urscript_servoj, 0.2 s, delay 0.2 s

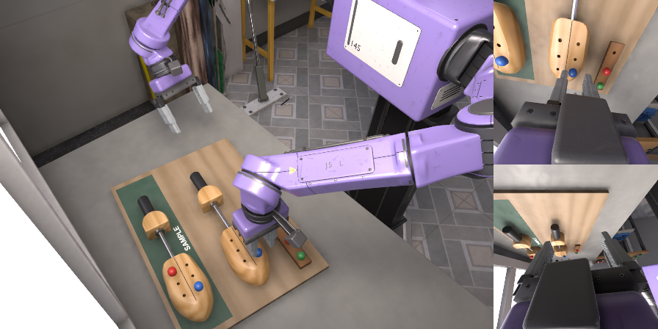R joints 112 44 55 84 -15 -76 118, 545 -166 139, -13 54 -83, -97 -23 1, 94. L joints 112 32 52 84 -45 -80 -27, 573 199 89, 0 0 -100, -100 0 0, 31. Torso joints 721. Base. Camera 787 528 792, -32 -57 -76, -86 52 -2
servoj([1.9501, 0.7637, 0.9531, 1.4737, -0.2616, -1.3343, 2.0626]) # right
rq_move(1) # right
servoj([1.9460, 0.5671, 0.9100, 1.4589, -0.7822, -1.3969, -0.4630]) # left
rq_move(170) # left
set_torso([0.721])
set_base([0.000, 0.000, 0.0000])

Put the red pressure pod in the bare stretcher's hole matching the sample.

servoj([1.9471, 0.7621, 0.9534, 1.4700, -0.2614, -1.3339, 2.0601]) # right
servoj([2.0467, 0.7045, 0.8518, 1.8007, -0.9081, -1.3263, -0.2977]) # left
set_base([0.000, 0.000, -0.0002])
